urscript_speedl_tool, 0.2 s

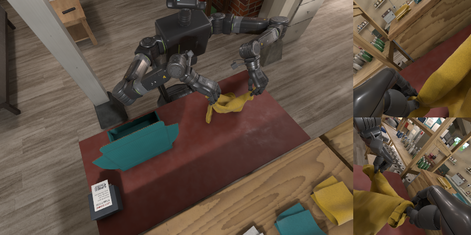R 120 660 461, 21 98 -7, 93 -22 -30, 0, tips 24 57 119, 21 72 125, 6 42 122, -12 55 122, -27 57 110. L 356 769 555, 4 100 -7, -52 8 85, 0, tips 14 -36 125, 22 -50 126, 2 -50 126, -12 -47 122, -27 -49 110. Base. Camera 932, -4 88 48, 100 5 0

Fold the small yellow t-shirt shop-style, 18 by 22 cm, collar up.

speedl(in_tool([-0.024, 0.020, -0.085, -0.09, 0.00, 0.09]), a=5) # right
rq_move(255) # right
set_thumb([0.000, 0.000, 0.000]) # right
set_index([0.000, 0.000, 0.000]) # right
set_middle([0.000, 0.000, 0.000]) # right
set_ring([0.000, 0.000, 0.000]) # right
set_little([0.000, 0.000, 0.000]) # right
speedl(in_tool([-0.024, -0.011, -0.151, 0.14, 0.01, 0.13]), a=5) # left
rq_move(255) # left
set_thumb([0.002, -0.008, -0.005]) # left
set_index([0.000, 0.000, 0.000]) # left
set_middle([0.000, 0.005, 0.000]) # left
set_ring([0.000, 0.000, 0.000]) # left
set_little([0.000, 0.000, 0.000]) # left
set_base([0.000, 0.000, 0.00])
